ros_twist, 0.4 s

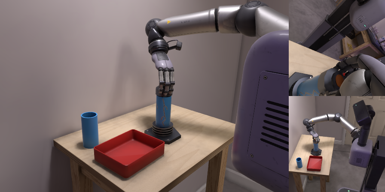R 485 -146 164, 0 1 -100, -90 43 0, 47, tips 14 10 104, 18 68 105, 3 70 106, -11 65 102. Base. Camera -56 356 380, 75 -58 -31, -61 -79 1

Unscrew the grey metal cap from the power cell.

twist: {linear: {x: 0.008, y: 0.003, z: 0.002}, angular: {x: 0.01, y: 0.00, z: 2.18}}
gripper: {position: 0.032}
thumb: {thumb_x: 0.000, thumb_y: 0.000, thumb_z: 0.000}
index: {index_x: 0.000, index_y: 0.000, index_z: 0.000}
middle: {middle_x: 0.000, middle_y: 0.000, middle_z: 0.000}
ring: {ring_x: 0.000, ring_y: 0.000, ring_z: 0.000}
cmd_vel: {linear: {x: 0.000, y: 0.000}, angular: {z: 0.000}}
